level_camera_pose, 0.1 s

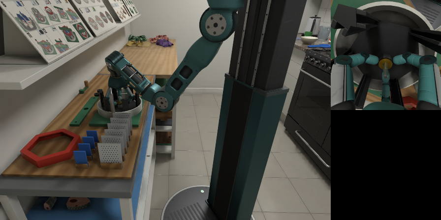R -221 471 953, 0 100 -1, 18 -1 -98, 38, tips 0 -27 136, 24 14 136, -23 14 136. Base. Camera 527, 0 47 88, 100 0 0
R445618488500600499518499402038t500500500i500500500m500500500 B500500500

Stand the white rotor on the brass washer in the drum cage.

R445615488499600499518500402036t500501500i499499500m500499500
